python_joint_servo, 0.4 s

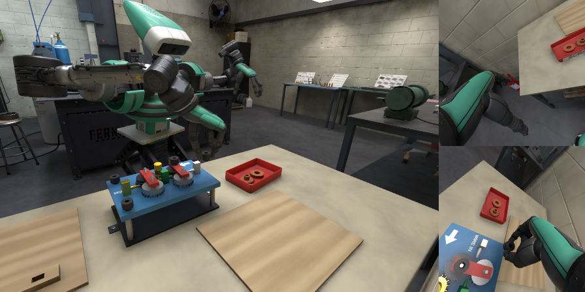R joints 127 69 -114 91 124 -65 -44, 530 -299 164, 0 -1 -100, 51 86 -1, 9, tips 15 30 124, 16 63 125, 6 45 62, -10 43 56, -22 42 51. L joints 91 78 -45 139 85 -97 57, 379 228 252, 1 0 -100, -100 0 -1, 96, tips 15 12 123, 21 -106 124, 4 -106 125, -13 -107 122, -28 -104 102. Torso joints 227. Base. Camera 822 -707 383, -49 79 -36, 84 54 3
right.servo_j([2.215, 1.198, -1.983, 1.591, 2.168, -1.132, -0.766])
right.gripper.move(0.009)
right.move_thumb(0.015, 0.030, 0.124)
right.move_index(0.016, 0.063, 0.125)
right.move_middle(0.006, 0.045, 0.062)
right.move_ring(-0.010, 0.043, 0.056)
right.move_little(-0.022, 0.042, 0.051)
left.servo_j([1.591, 1.353, -0.788, 2.423, 1.483, -1.696, 1.001])
left.gripper.move(0.096)
left.move_thumb(0.015, 0.012, 0.123)
left.move_index(0.021, -0.106, 0.124)
left.move_middle(0.004, -0.106, 0.125)
left.move_ring(-0.013, -0.107, 0.122)
left.move_little(-0.028, -0.104, 0.102)
torso.move(0.227)
base.move(0.000, 0.000, 0.000)

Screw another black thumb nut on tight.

right.servo_j([2.075, 0.987, -1.900, 1.216, 2.403, -1.637, -1.588])
right.gripper.move(0.000)
right.move_thumb(0.017, 0.051, 0.117)
right.move_index(0.018, 0.044, 0.119)
left.servo_j([1.590, 1.355, -0.789, 2.423, 1.483, -1.695, 1.001])
